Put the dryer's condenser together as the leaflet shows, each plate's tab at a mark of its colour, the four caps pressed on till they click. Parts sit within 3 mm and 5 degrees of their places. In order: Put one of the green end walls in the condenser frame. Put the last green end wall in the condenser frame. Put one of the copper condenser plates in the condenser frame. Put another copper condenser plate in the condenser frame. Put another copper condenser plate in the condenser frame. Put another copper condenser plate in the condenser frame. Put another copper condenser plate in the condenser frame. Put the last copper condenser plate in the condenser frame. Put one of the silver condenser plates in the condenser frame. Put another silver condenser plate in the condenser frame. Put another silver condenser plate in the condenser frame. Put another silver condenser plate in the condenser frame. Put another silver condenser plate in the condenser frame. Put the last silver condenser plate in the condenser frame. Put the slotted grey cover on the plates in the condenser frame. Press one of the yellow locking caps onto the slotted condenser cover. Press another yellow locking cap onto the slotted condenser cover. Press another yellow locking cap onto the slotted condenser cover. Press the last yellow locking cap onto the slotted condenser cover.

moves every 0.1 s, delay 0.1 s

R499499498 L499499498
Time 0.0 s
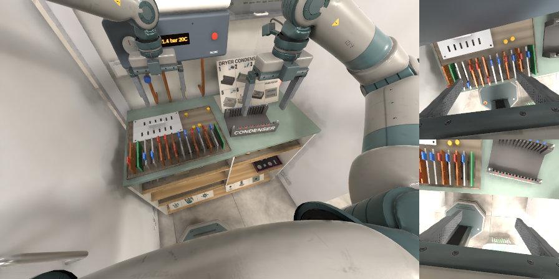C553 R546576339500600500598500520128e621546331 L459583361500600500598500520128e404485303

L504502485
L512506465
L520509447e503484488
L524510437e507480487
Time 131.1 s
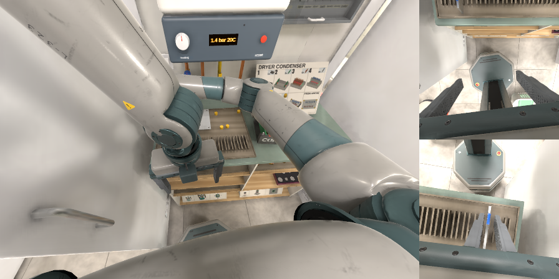C553 R457628343502596472400500494024e539568350 L487599285500600500598500520128e443459285

R500521499
R500519499
R501512499
R501506499
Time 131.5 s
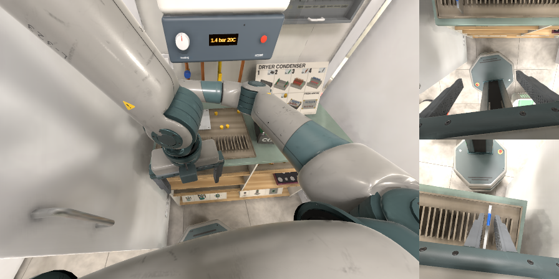C553 R457635344503596473400501493024e539572349 L487599285500600500598500520128e443459285

hold
hold
R500499499500500500476
hold
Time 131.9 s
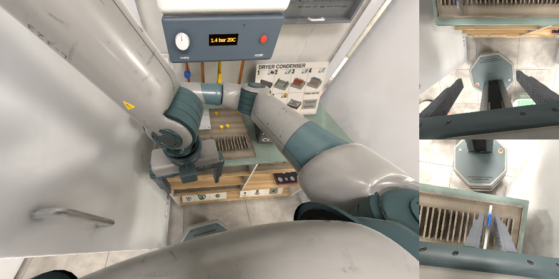C553 R457636344503596473400501493021e539572349 L487599285500600500598500520128e443459285

hold
hold
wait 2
R500482499
R500464499
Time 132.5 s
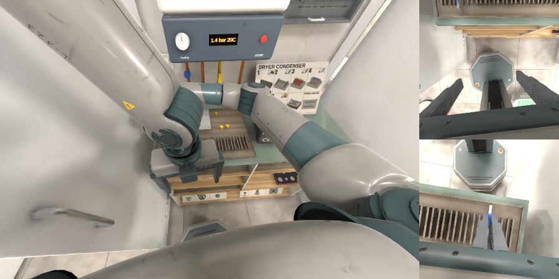C553 R457636344503596473400501493006e539571349 L487599285500600500598500520128e443459285

R500442499
R502430499500499500500
R512434501500494500500e506452508
R524447504499486500500e514451508
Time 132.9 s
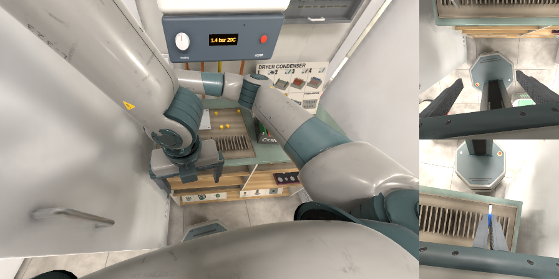C553 R457618344502596473400500492006e539559351 L487599285500600500598500520128e443459285

R537466508499473500500e520453507 Le497502503
R547480512498461499500e522456504
R552490515499453499500e522462503
R554496518499450499500e523465501 Le499501503
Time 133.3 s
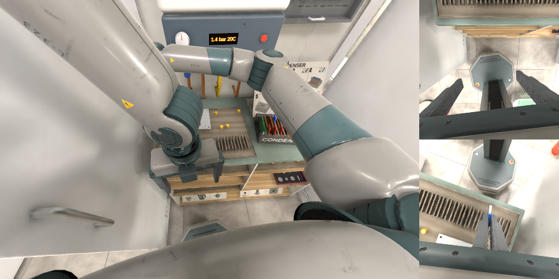C553 R467607346509596474405500467006e545547353 L487598286500600500598500520128e442459285

R553497520499449499500e523465500
R553498522499448499500e526469499
R551497524499448498500e527473498
R551498525499448498500e530474497
